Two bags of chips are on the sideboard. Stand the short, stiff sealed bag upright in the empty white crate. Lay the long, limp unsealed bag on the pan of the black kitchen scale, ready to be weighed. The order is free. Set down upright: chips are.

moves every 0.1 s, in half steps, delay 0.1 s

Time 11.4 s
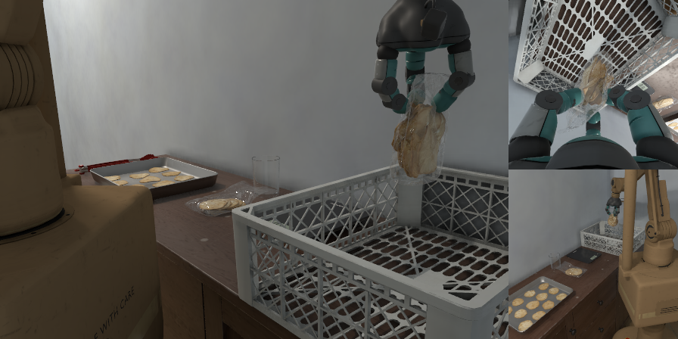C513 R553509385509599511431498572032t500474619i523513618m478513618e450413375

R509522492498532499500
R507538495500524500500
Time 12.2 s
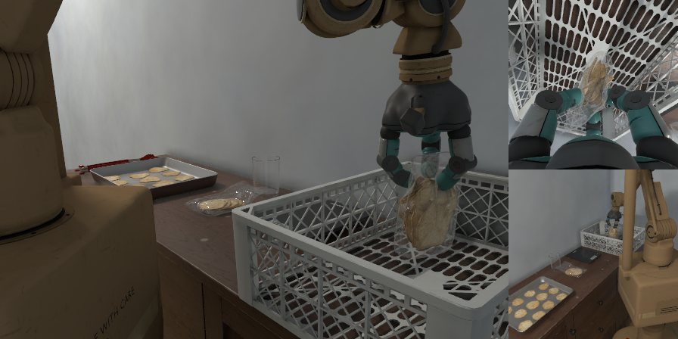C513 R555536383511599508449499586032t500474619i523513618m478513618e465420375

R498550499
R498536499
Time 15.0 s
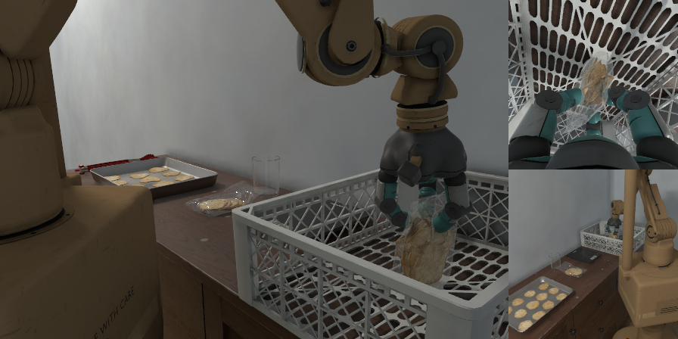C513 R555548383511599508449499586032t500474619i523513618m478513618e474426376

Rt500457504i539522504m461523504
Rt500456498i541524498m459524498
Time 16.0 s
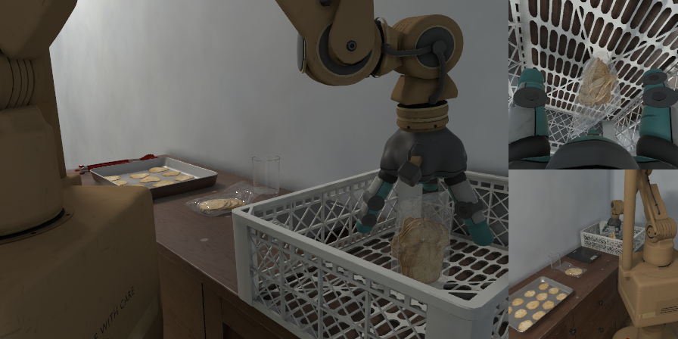C513 R555547383511599508449499586133t500419620i569540620m431540620e474426376

R497448501
R497426501
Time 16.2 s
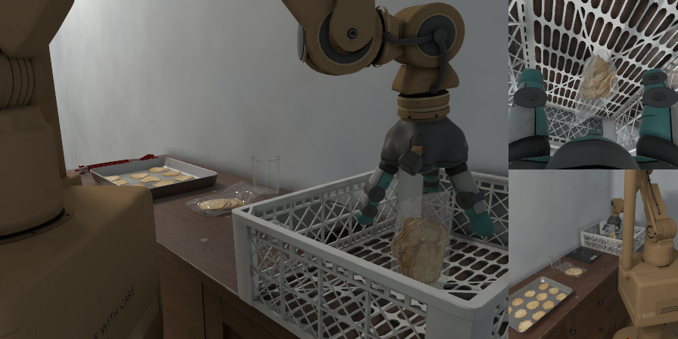C513 R555543383511599508449499586133t500419620i569540620m431540620e472425375

R496422502500504500500
R494430506499510502500
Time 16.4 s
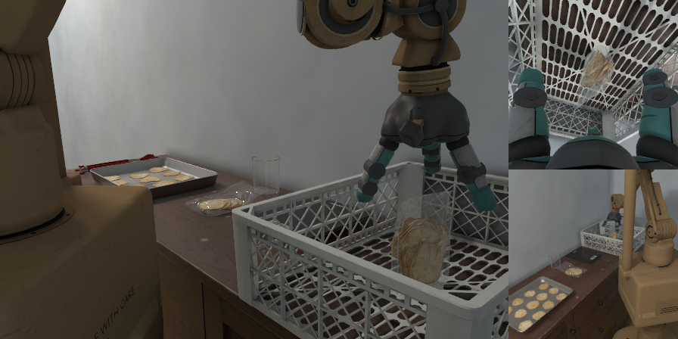C513 R555534384511599508449499586133t500419620i569540620m431540620e467421375

R492450509500520504500
R489468515499532506500
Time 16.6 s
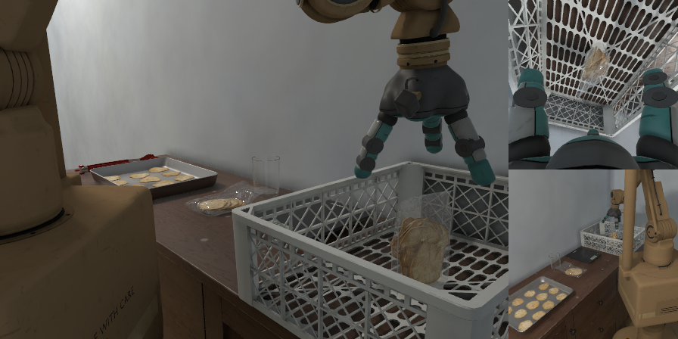C513 R554528384510599507454499589133t500419620i569540620m431540620e462418375

R485480522498540508500
R479486529497546510500
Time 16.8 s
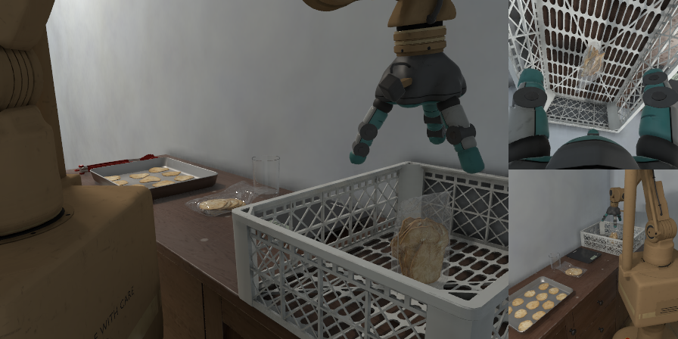C513 R553525386509599505466498594133t500419620i569540620m431540620e459417376

R471492539496556511500
R459496550496566514500
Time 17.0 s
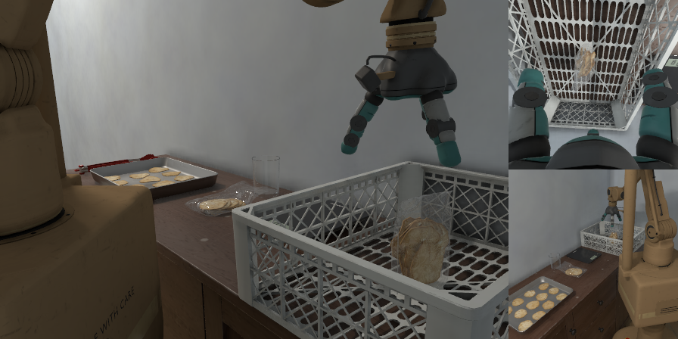C513 R550524390506600502485499599133t500419620i569540620m431540620e458416377

R447506564498566511500
R434516578500560504500
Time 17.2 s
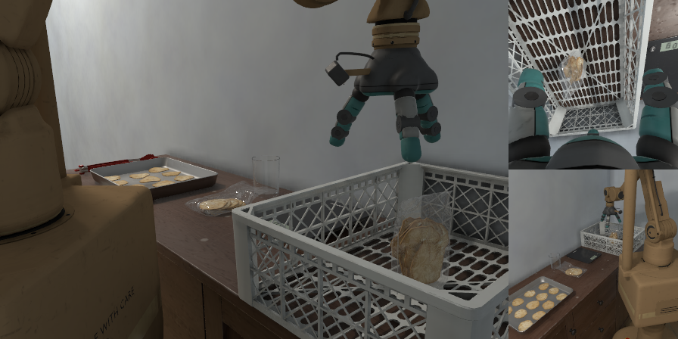C513 R546524396501600500511500599133t500419620i569540620m431540620e457416379

R427524587500552500500
R421528593502548501500
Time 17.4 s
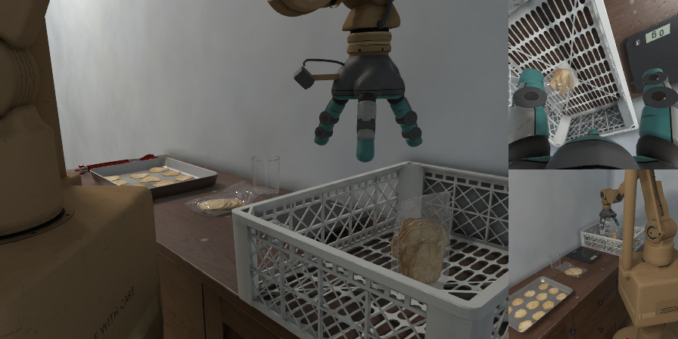C513 R538526405501600499532500595133t500419620i569540620m431540620e454415382

R420528595502546501500
R420528595502544501500
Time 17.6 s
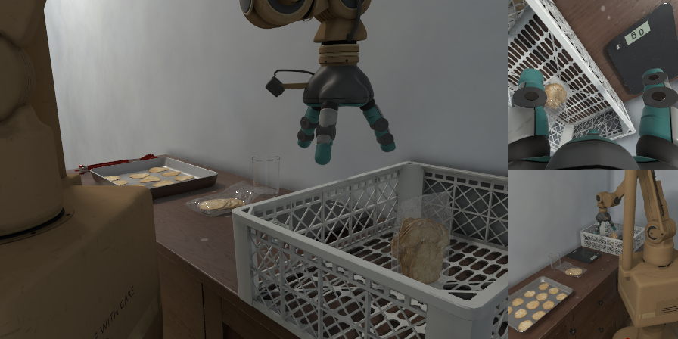C513 R529529415501600500549500587133t500419620i569540620m431540620e452414385

R422530591502538501500
R426530589502534501500
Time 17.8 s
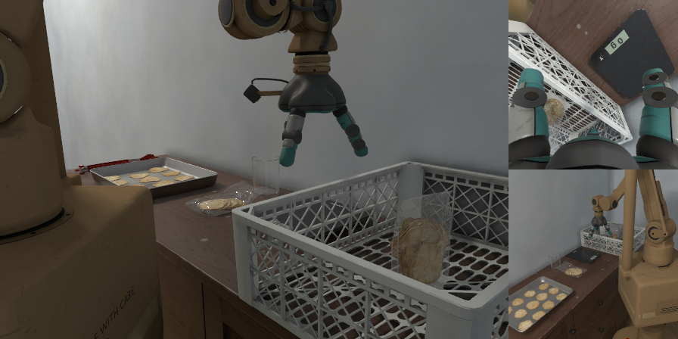C513 R521532425501600499562500578133t500419620i569540620m431540620e450414388

R431528583502524501500
R434526578
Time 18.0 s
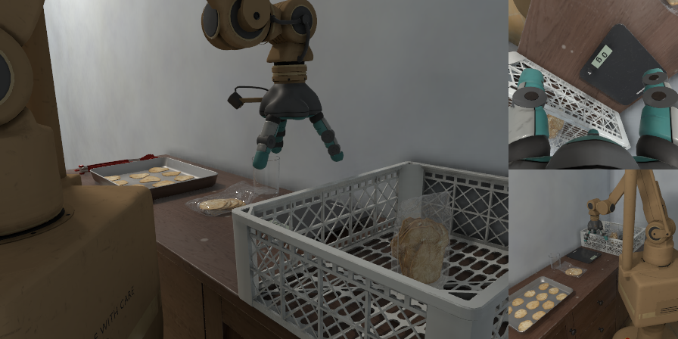C513 R513535434501600499571500570133t500419620i569540620m431540620e449414392

R438528575
R440528576
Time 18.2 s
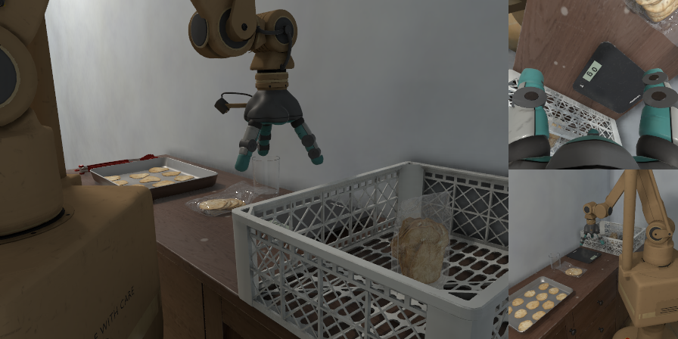C513 R506538443501600499573500569133t500419620i569540620m431540620e448415396

R441528574
R441528574
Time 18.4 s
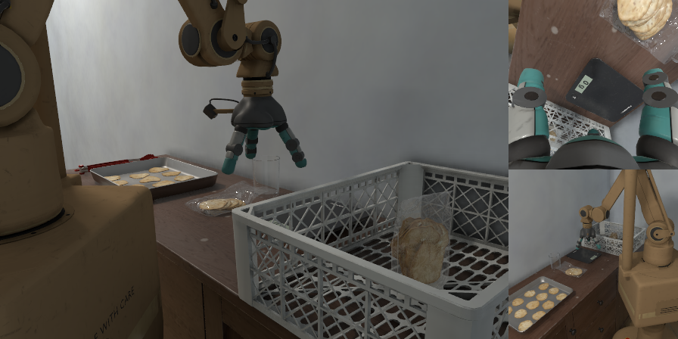C513 R500541451501600499573500569133t500419620i569540620m431540620e448417400

R441528574
R440528576
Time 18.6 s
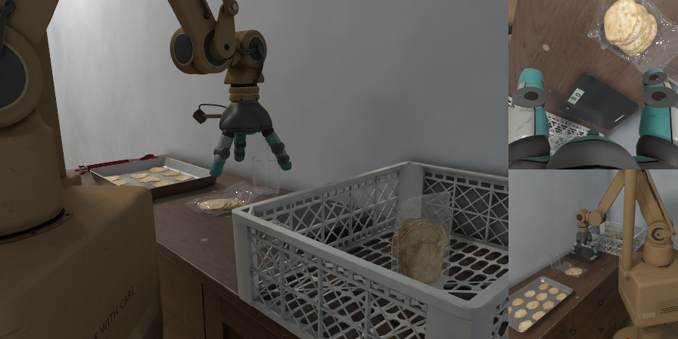C513 R493545459501600499573500569133t500419620i569540620m431540620e447418405

R442528573
R444526569
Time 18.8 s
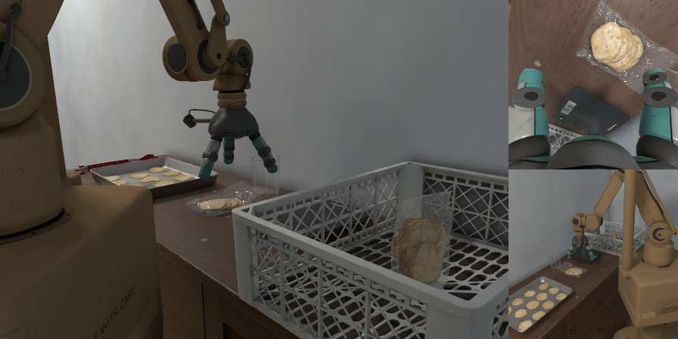C513 R487548467501600499573500569133t500419620i569540620m431540620e447420411

R453522558
R466516543
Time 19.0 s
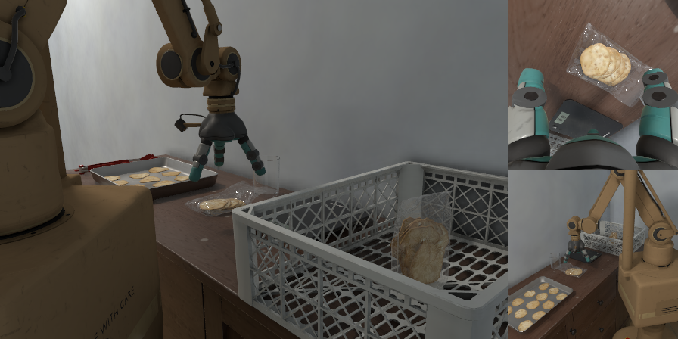C513 R481551474501600500572500569133t500419620i569540620m431540620e446423416

R482508524
R493502508
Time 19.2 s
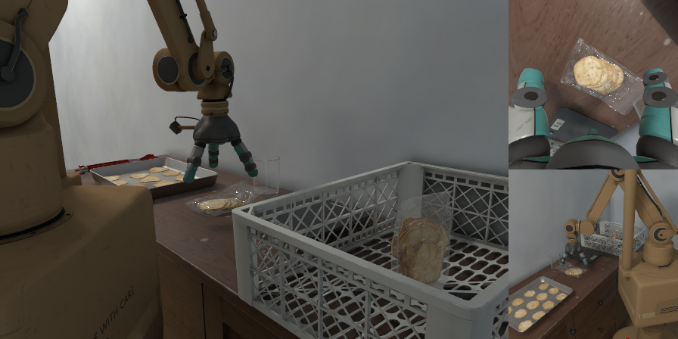C513 R478552478501600500572500569133t500419620i569540620m431540620e445425420

hold
hold
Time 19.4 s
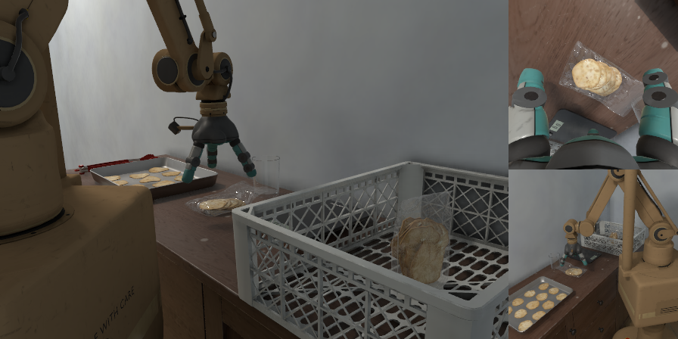C513 R477552479501600500572500569133t500419620i569540620m431540620e444425420

R500502500
R499514502
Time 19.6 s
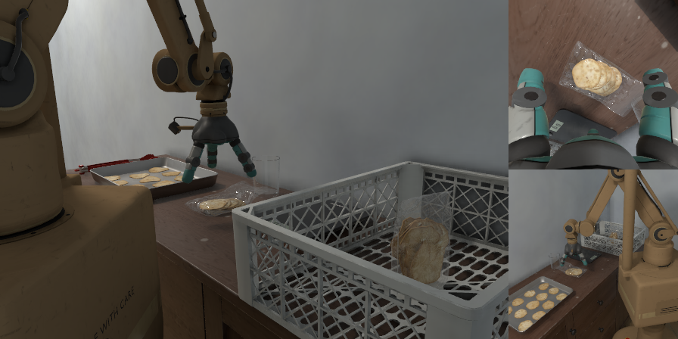C513 R477552479500600500572500569133t500419620i569540620m431540620e445425420

R499530502
R498550503
